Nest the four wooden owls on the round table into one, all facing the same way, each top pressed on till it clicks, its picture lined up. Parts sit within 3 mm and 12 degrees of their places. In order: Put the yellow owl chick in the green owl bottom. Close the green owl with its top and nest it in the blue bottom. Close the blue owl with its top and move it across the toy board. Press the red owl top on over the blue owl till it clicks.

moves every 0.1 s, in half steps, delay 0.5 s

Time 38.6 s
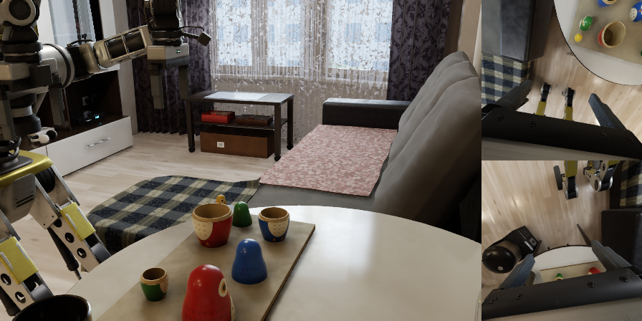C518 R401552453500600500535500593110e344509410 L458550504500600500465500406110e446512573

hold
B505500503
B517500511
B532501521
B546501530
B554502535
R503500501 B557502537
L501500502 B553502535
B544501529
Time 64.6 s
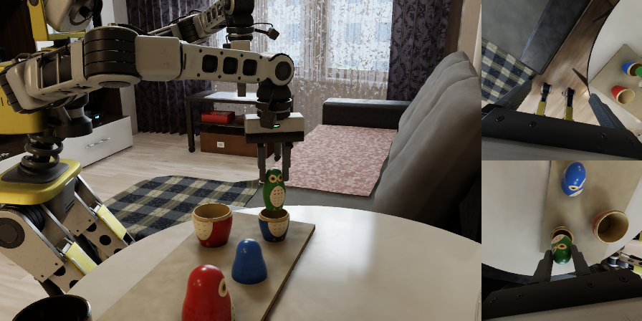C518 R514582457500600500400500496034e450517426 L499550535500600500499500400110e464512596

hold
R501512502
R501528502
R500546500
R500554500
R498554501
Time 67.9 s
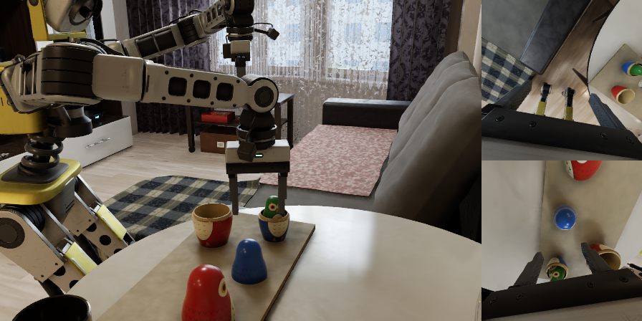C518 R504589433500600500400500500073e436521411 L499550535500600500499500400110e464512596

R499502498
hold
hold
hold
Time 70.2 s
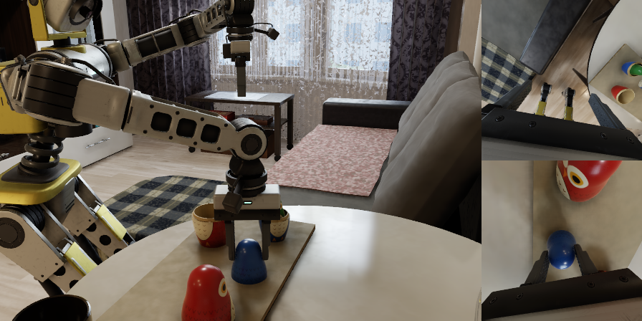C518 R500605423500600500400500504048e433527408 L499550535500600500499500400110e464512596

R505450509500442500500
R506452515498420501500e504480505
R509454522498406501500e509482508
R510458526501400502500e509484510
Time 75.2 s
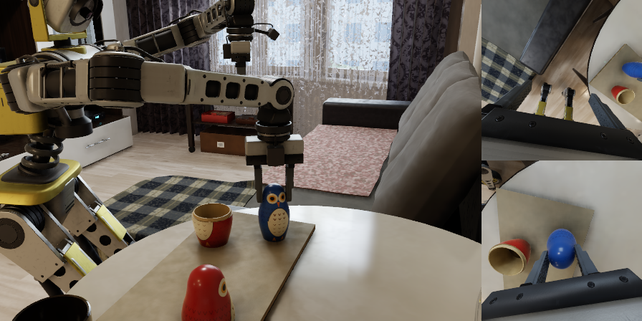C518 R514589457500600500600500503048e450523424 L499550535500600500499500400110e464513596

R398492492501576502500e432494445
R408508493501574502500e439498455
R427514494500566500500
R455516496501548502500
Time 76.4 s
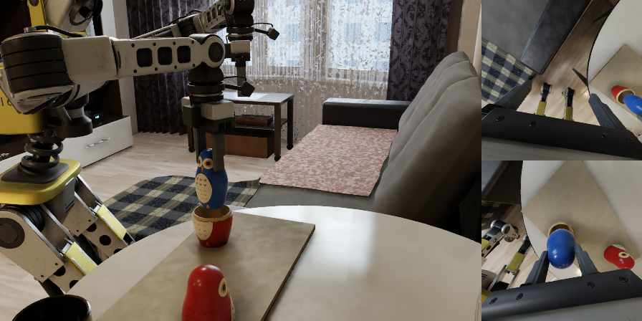C518 R482573454500600500561500421048e428517407 L499550535500600500499500400110e464512596

hold
hold
R500516500
R501534502
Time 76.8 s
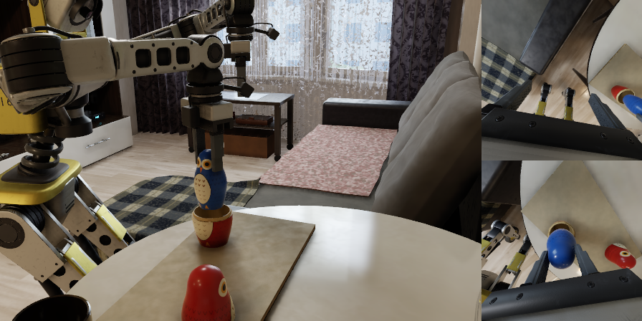C518 R482573454500600500561500421048e428517407 L499550535500600500499500400110e464512596

R500554500
R500566500
R500564500
R500554500
R500534500
R500516500
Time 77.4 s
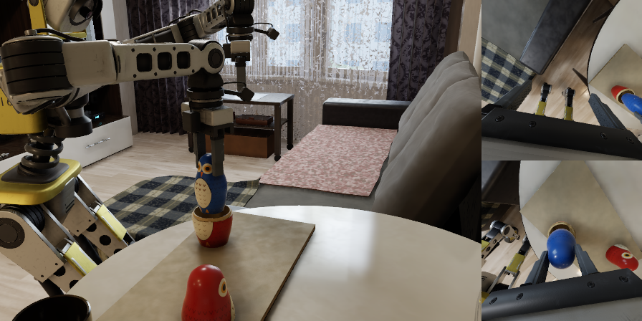C518 R482578455500600500561500421048e428520407 L499550535500600500499500400110e464512596

R500504500
hold
hold
R500500500500500500538
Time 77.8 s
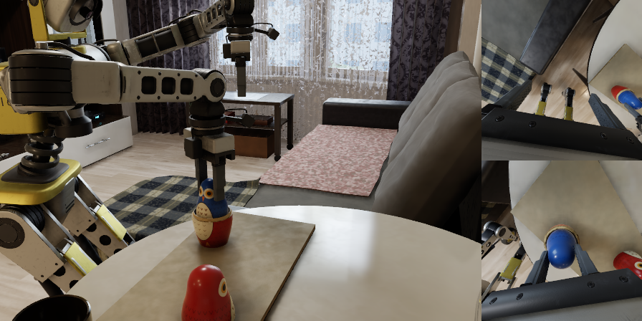C518 R482590455500600500561500421048e430523407 L499550535500600500499500400110e464512596

hold
hold
hold
R500492500
R500480500e498488501
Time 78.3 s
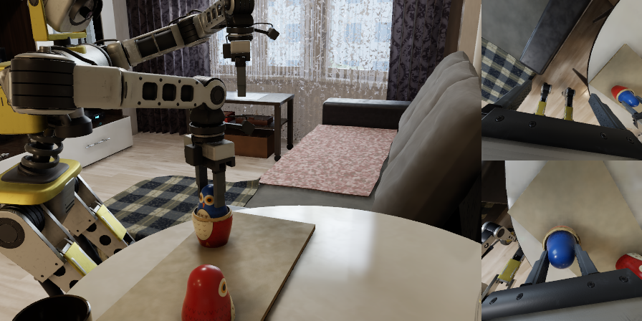C518 R482591455500600500561500421048e430524407 L499550535500600500499500400110e464512596

R500458492500498500500e491480498
R500434479
R501428454500496500500
R503442424500492500500
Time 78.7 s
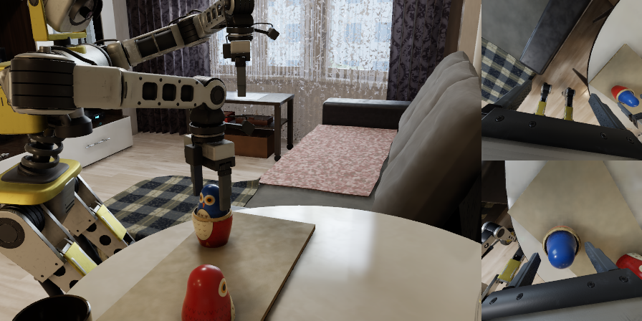C518 R482591455500600500561500421086e430524407 L499550535500600500499500400110e464512596

R502468399500490500500
R502492387500486500500
R503510382498484501500
R503522382498482501500
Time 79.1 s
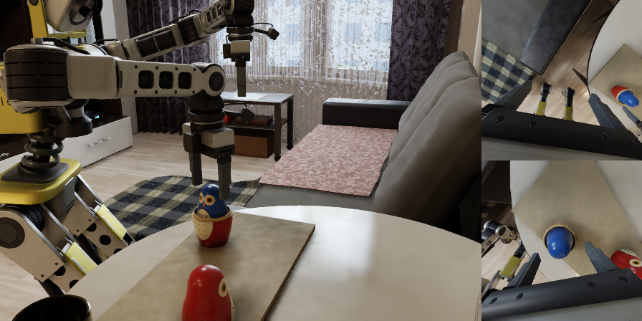C518 R482581451500600500562500422086e425520405 L499550535500600500499500400110e464512596

R504530384498480501500
R505536388500482500500
R502538401500484500500e489506497
R501538418498488499500
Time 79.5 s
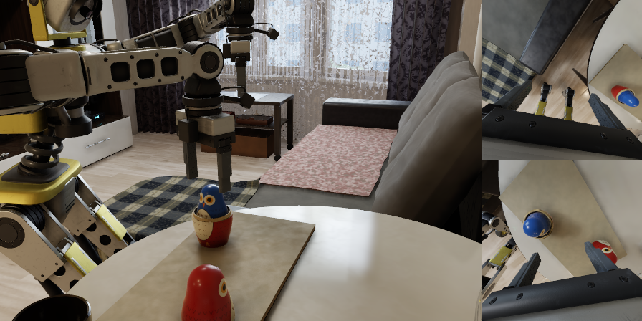C518 R483575430500600501569500427086e416524400 L499550535500600500499500400110e464512596

R504528441498490499500
R502520464
R502512485500496500500
R500506494
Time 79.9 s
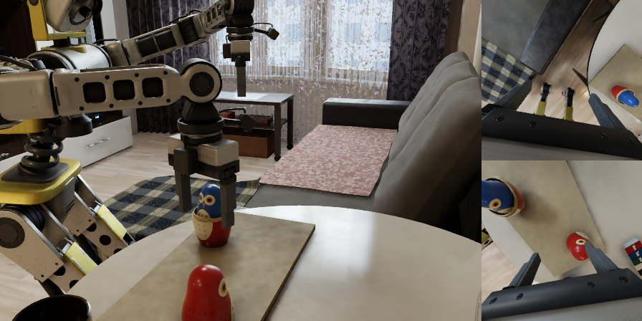C518 R483582406500600501577501437086e412527399 L499550535500600500499500400110e464512596

hold
R500502500
hold
hold
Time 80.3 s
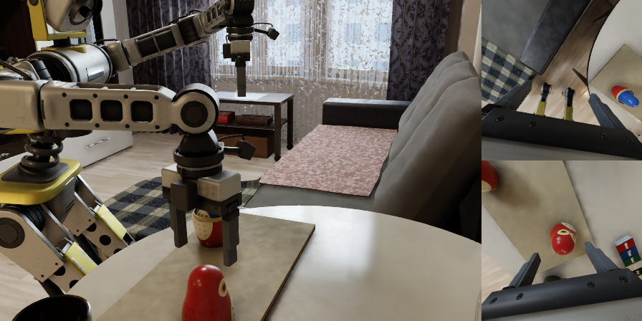C518 R484587395500600500581500441086e412528399 L499550535500600500499500400110e464512596

hold
hold
R500516500500500500491
R500534500
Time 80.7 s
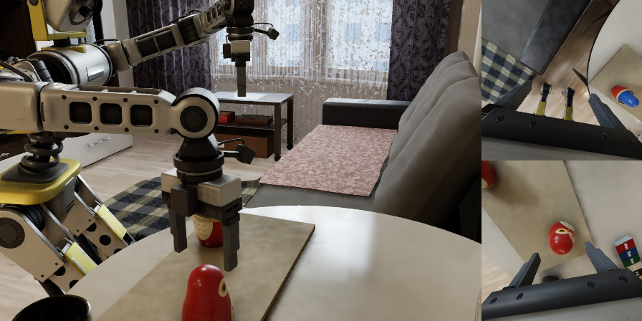C518 R484588394500600500582500442086e412528399 L499550535500600500499500400110e464512596

R500556500
R500564500
R500554500
R500536500
R500518500
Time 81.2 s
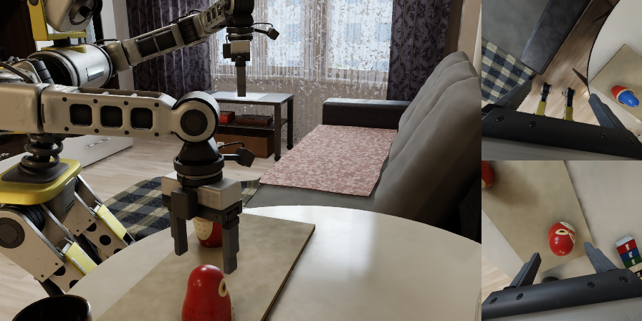C518 R484592394500600500582500442077e412529399 L499550535500600500499500400110e464512596

hold
hold
hold
R500498500500500500460
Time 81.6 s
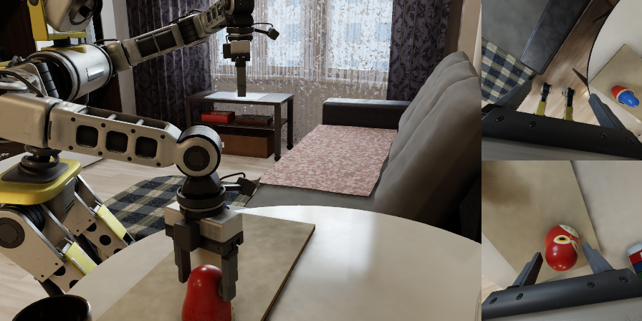C518 R484603394500600500582500442077e414531399 L499550535500600500499500400110e464512596

R500498500500500500460
R500500500500500500460
R500500500500500500490
R500494500500500500490
R501480502500500500490
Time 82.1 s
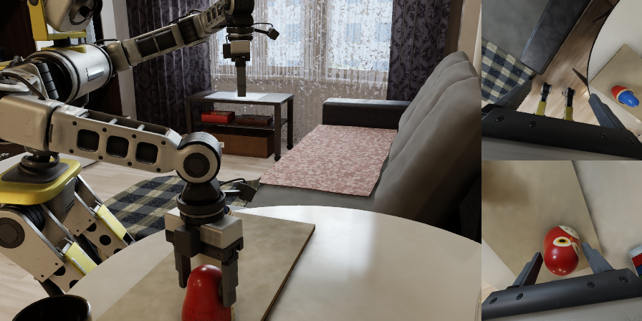C518 R484603394500600500582500442077e414531399 L499550535500600500499500400110e464512596

R501458510500508500500
R499436525500522500500
R498426544500544500500
R499424561500568500500
R499430573500586500500e501480502
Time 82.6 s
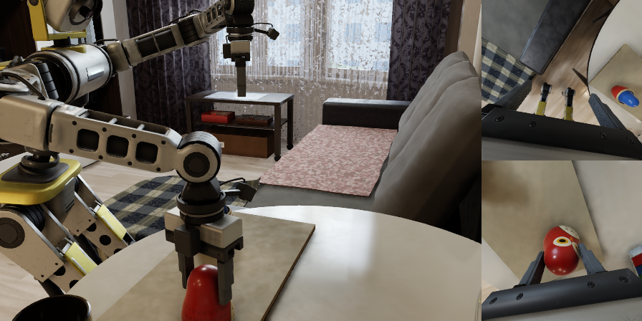C518 R484603394500600500582500442062e414531399 L499550535500600500499500400110e464512596

R497436582500596500500e507476504
R496444587501600502500
R497450590502600501500
R498454592502600499500
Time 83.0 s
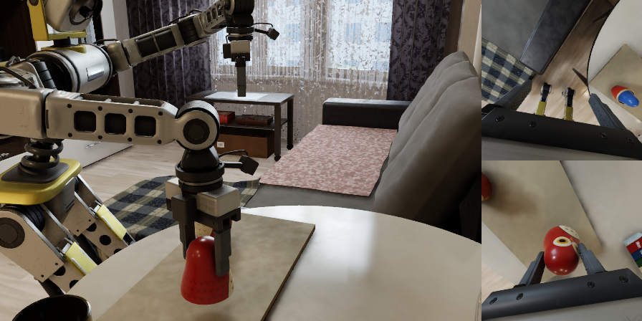C518 R484591399500600500571500429062e412529399 L499550535500600500499500400110e464512596

R499458596500600500500
R498466599500602500500e537466520
R498474599502602499500e538466522
R498484592502600499500e538470524
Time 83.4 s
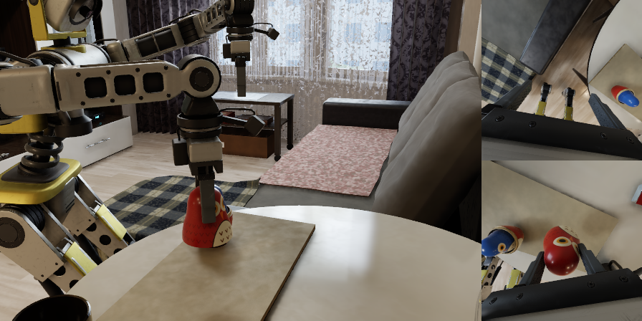C518 R483576419500600500502500400062e414524400 L499550535500600500499500400110e464512596

R498500580502594501500e536476523
R498510557500580500500
R498514530500558500500
R499514511502534499500
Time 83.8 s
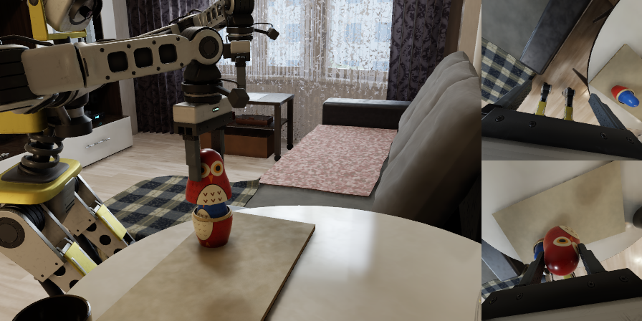C518 R482568439500600499435500424062e421518404 L499550535500600500499500400110e464512596

R501510502
hold
hold
hold
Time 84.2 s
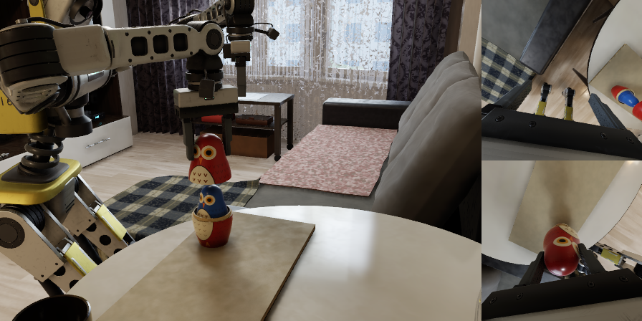C518 R482568454500600499403500477062e427514407 L499550535500600500499500400110e464512596

R500500500
hold
hold
R502514499
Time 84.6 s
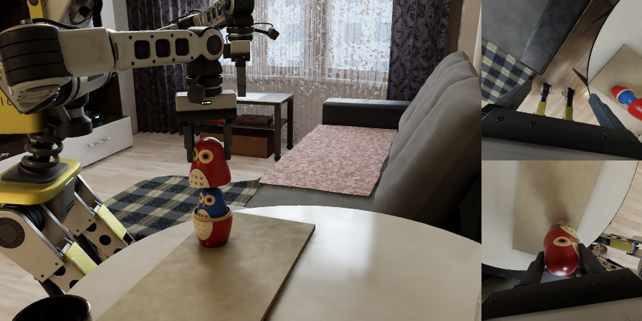C518 R482569455500600500401500486062e427515407 L499550535500600500499500400110e464512596

R502530499
R500548500
R500560500
R500560500
R500552500
R500538500
R500528500
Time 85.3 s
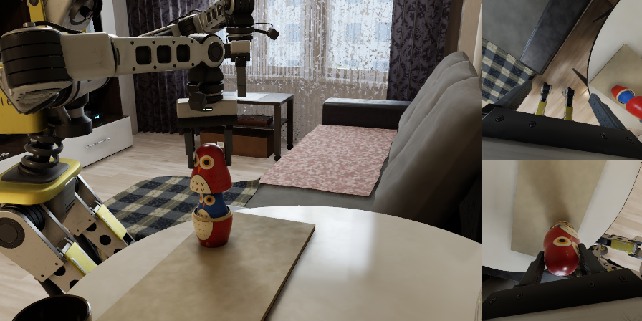C518 R482575455500600500401500486062e428517407 L499550535500600500499500400110e464512596

R500520500
R500522500e502498501
R502526499
R501532498
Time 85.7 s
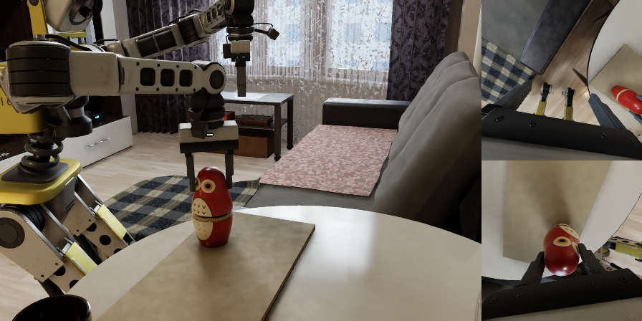C518 R482586455500600500401500486062e429520407 L499550535500600500499500400110e464512596

R499534498
hold
hold
R499524498
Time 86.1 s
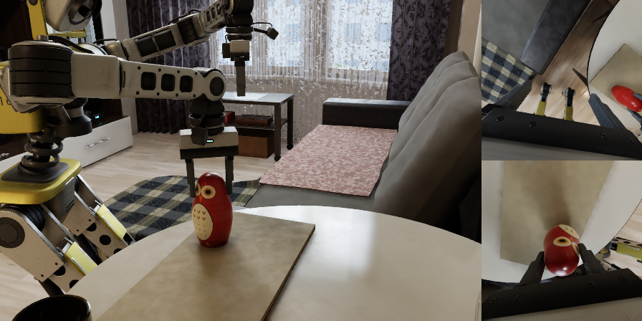C518 R482588455500600500401500486062e430520407 L498550535500600500499500400110e464512596

R499516498
R499502498
R499490498
R500484500
R501482502
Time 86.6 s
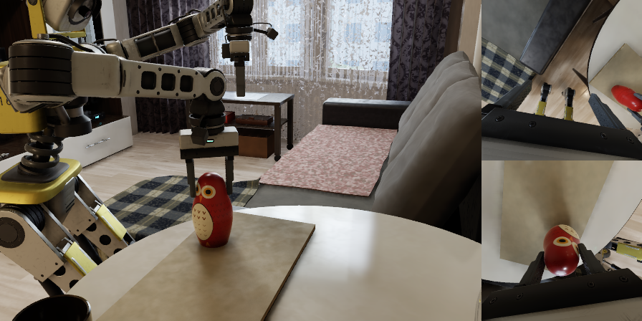C518 R482588455500600500401500486062e430520407 L498550535500600500499500400110e464512596

R502488499
R502492499
hold
R500496500
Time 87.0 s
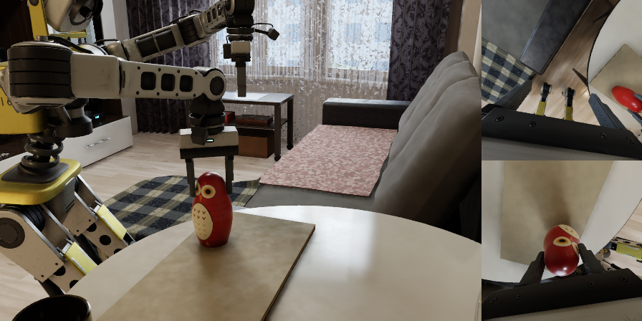C518 R482587455500600500401500487062e429520407 L499550535500600500499500400110e464512596

hold
hold
hold
R500508500
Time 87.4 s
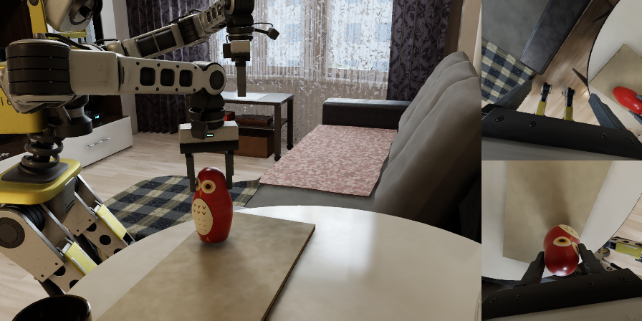C518 R482584455500600500401500486062e429519407 L499550535500600500499500400110e464512596

R500516500
R498516501
R500510500
R500504500
hold
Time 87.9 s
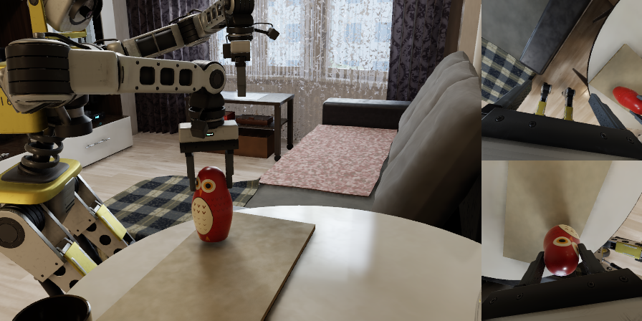C518 R482585455500600500401500486062e429519407 L499550535500600500499500400110e464512596

hold
R500500500500502500525
hold
hold
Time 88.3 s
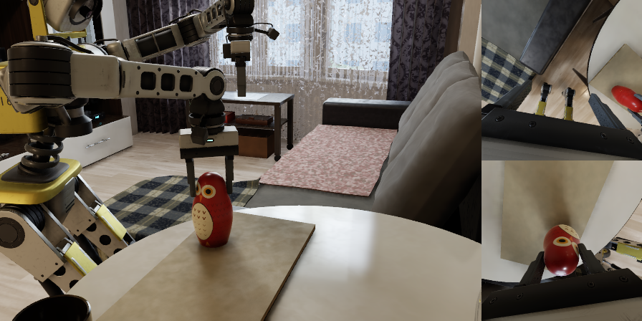C518 R482587455500600500401500486062e429520407 L499550535500600500499500400110e464512596

hold
R500494500
R500484500
R501462502
R500436500
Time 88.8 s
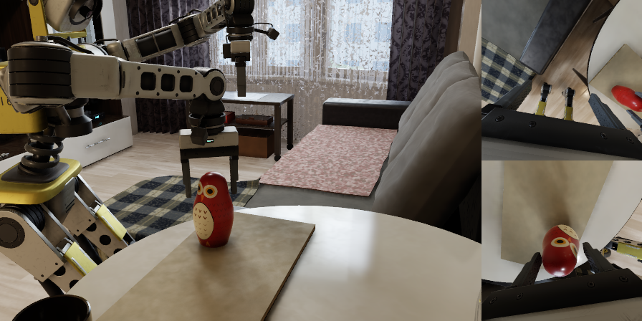C518 R482587455500600500401500487087e429520407 L499550535500600500499500400110e464512596

R493420504
R481414514e491468505
R462424528499498502500
R441444542
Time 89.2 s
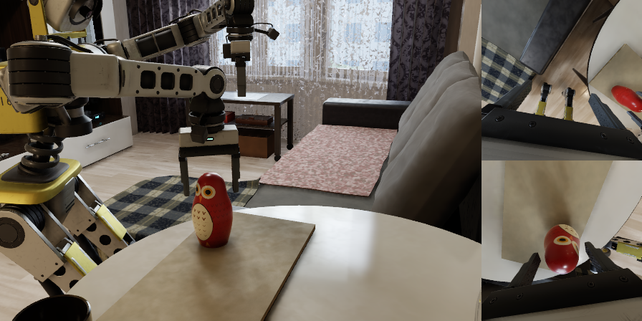C518 R482586455500600500401500487087e429520407 L499550535500600500499500400110e464512596

R434466546
R441482540
R455494532
R471498521
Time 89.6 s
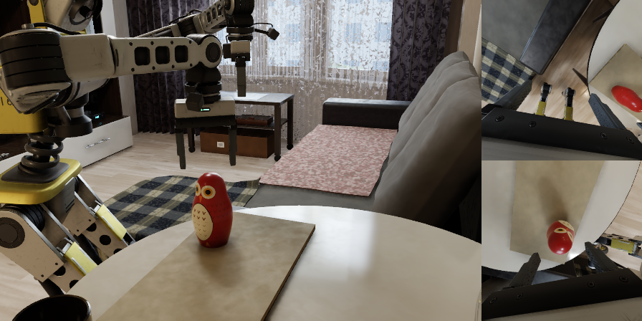C518 R480568457501600500401501487087e427513407 L499550535500600500499500400110e464512596

R485500513
R493500506
hold
hold
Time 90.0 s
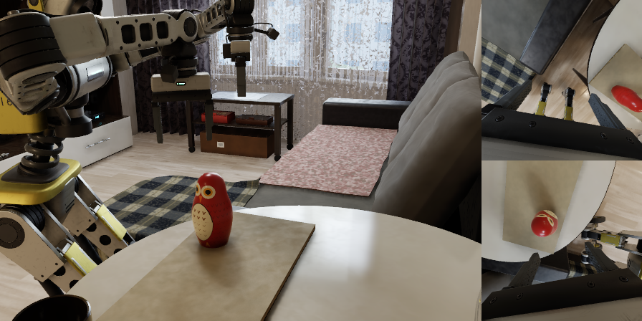C518 R468562465500600499401500487087e425511407 L499550535500600500499500400110e464512596

hold
hold
hold
hold
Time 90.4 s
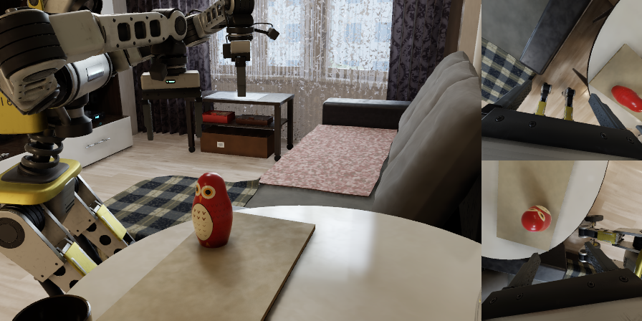C518 R464561468500600500401500486087e425510407 L499550535500600500499500400110e464512596

hold
hold
hold
hold
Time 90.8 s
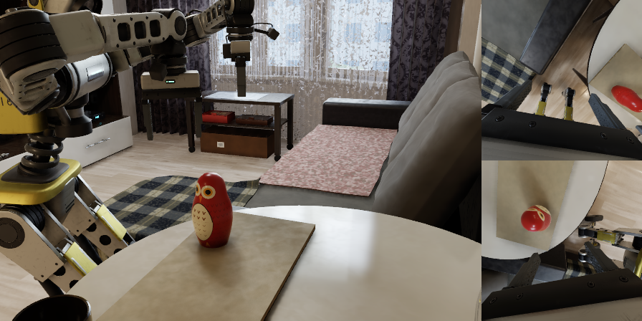C518 R464561468499600500401499486087e425511407 L499550535500600500499500400110e464512596

hold
hold
hold
hold
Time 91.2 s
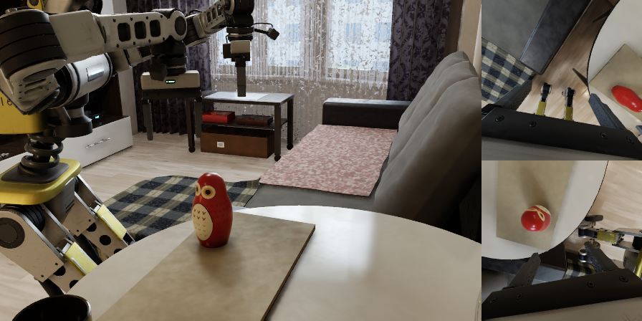C518 R464561468499600500401499486087e425511407 L499550535500600500499500400110e464512596

done
